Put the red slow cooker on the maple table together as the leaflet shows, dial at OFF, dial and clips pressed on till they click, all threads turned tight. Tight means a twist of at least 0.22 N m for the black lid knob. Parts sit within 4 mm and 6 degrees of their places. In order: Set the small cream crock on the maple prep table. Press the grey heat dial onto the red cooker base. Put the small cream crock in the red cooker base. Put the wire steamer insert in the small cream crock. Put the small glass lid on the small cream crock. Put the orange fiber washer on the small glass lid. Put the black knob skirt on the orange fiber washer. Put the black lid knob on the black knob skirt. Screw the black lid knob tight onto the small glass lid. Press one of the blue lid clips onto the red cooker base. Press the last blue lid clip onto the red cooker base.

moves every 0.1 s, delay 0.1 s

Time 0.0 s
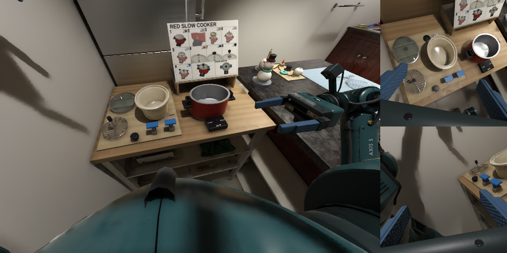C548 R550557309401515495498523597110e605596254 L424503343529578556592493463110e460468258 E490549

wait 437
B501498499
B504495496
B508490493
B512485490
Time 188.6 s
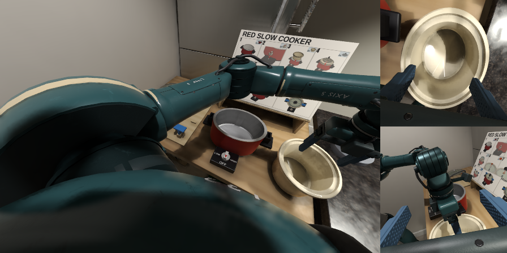C548 R620540280425517563564500576110e611569204 L599586298503600506587500450087e529540326 E550549

hold
hold
hold
hold
hold
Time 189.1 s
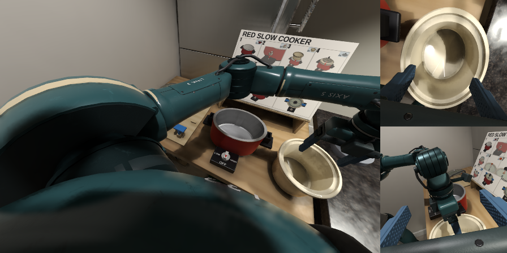C548 R620540280425517563564500576110e611569204 L599586298503600506587500450087e529540326 E550549

hold
hold
hold
hold
hold
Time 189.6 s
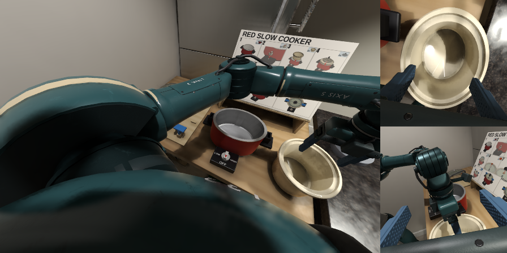C548 R620540280425517563564500576110e611569204 L599586298503600506587500450087e529540326 E550549

hold
hold
hold
hold
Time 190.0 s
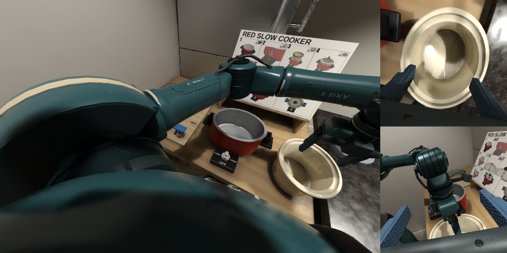C548 R620540280425517563564500576110e611569204 L599586298503600506587500450087e529540326 E550549

hold
hold
hold
hold
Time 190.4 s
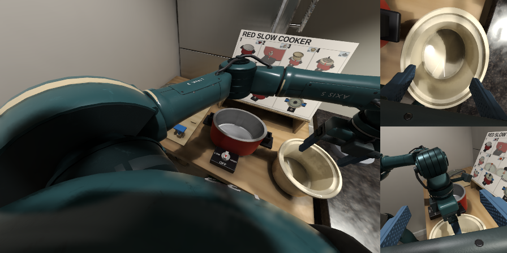C548 R620540280425517563564500576110e611569204 L599586298503600506587500450087e529540326 E550549

hold
hold
hold
hold
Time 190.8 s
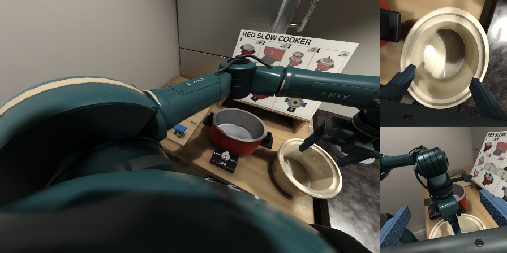C548 R620540280425517563564500576110e611569204 L599586298503600506587500450087e529540326 E550549

hold
hold
hold
hold
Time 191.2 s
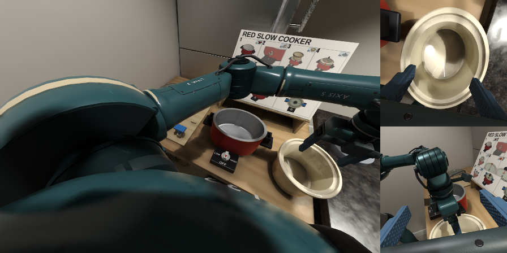C548 R620540280425517563564500576110e611569204 L599586298503600506587500450087e529540326 E550549

hold
hold
hold
hold
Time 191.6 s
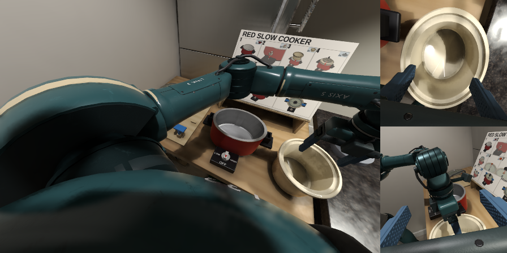C548 R620540280425517563564500576110e611569204 L599586298503600506587500450087e529540326 E550549

hold
hold
hold
L501514500500501500500
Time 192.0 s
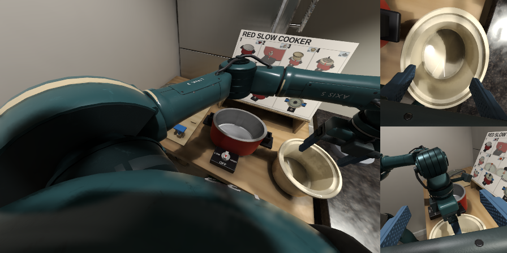C548 R620540280425517563564500576110e611569204 L599586298503600506587500450087e529540326 E550549

L502528500500502500500
L502537500500502500500
L502540500
L501542500500501500500
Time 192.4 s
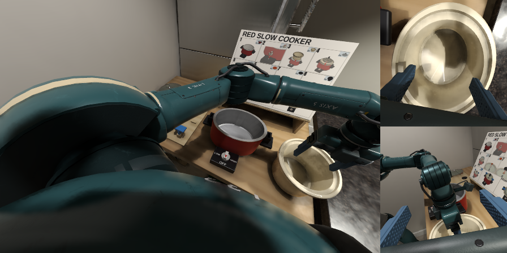C548 R620540280425518563564500576110e611569204 L599598298503600506586500448087e529547325 E550549

L500540500
L500534500
L500528500
L500523500
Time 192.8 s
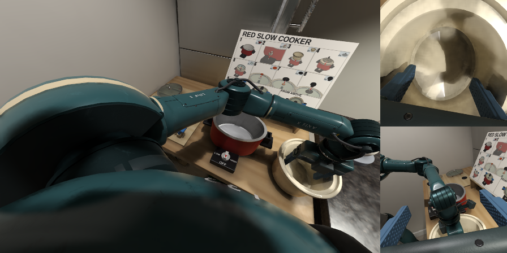C548 R620540280425518563564500576110e611569204 L600614298503600506585500448087e528554323 E550549

L500519499500500500524
L500511500
hold
L500500500
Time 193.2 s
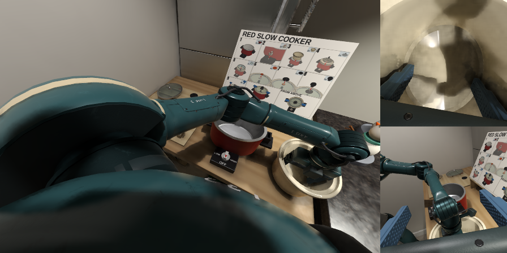C548 R620540280425518563564500576110e611569204 L599621298503600506585501448099e528557322 E550549

hold
hold
hold
hold
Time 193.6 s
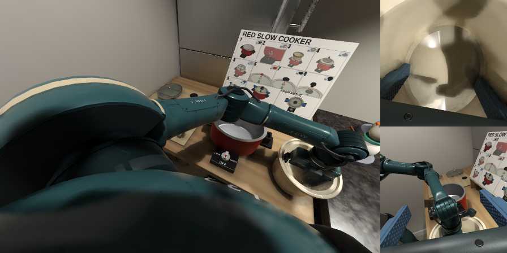C548 R620540280425518563564500576110e611569204 L599621298503600506585501448103e528557322 E550549

hold
hold
hold
hold
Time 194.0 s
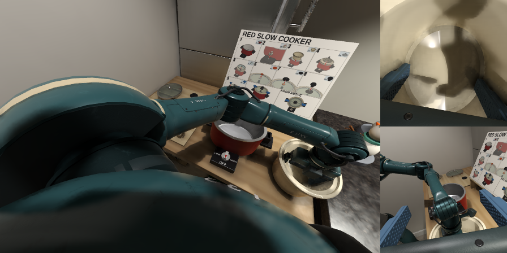C548 R620540280425518563564500576110e611569204 L599621298503600506585501448103e528557322 E550549

hold
hold
hold
hold
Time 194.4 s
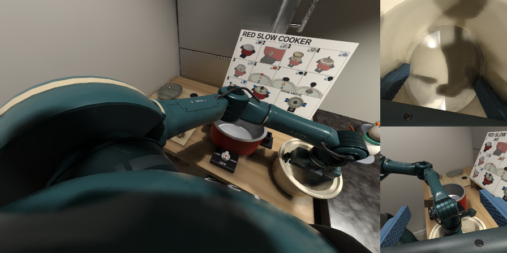C548 R620540280425518563564500576110e611569204 L599621298503600506585501448103e528557322 E550549

hold
hold
hold
hold
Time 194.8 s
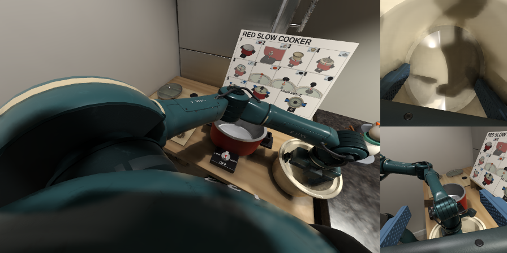C548 R620540280425518563564500576110e611569204 L599621298503600506585501448103e528557322 E550549

hold
hold
hold
hold
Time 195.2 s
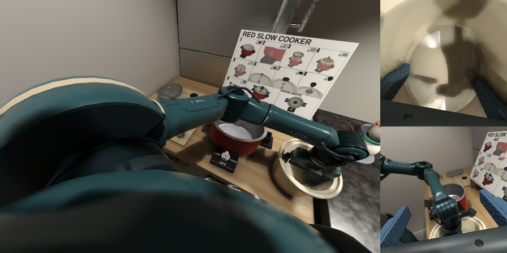C548 R620540280425518563564500576110e611569204 L599621298503600506585501448103e528557322 E550549

hold
hold
hold
hold
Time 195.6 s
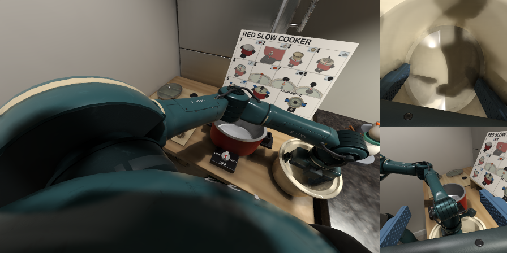C548 R620540280425518563564500576110e611569204 L599621298503600506585501448103e528557322 E550549

hold
hold
hold
hold
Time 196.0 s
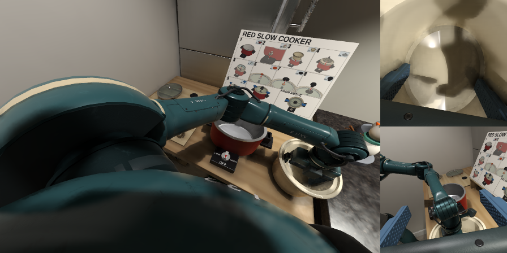C548 R620540280425518563564500576110e611569204 L599621298503600506585501448103e528557322 E550549

hold
hold
hold
hold
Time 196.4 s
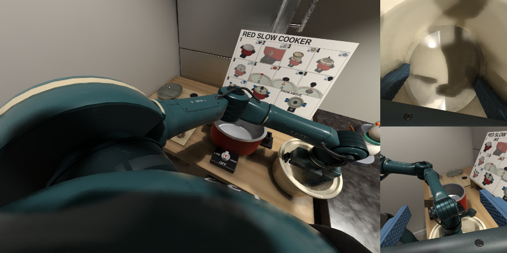C548 R620540280425518563564500576110e611569204 L599621298503600506585501448103e528557322 E550549

hold
hold
hold
hold
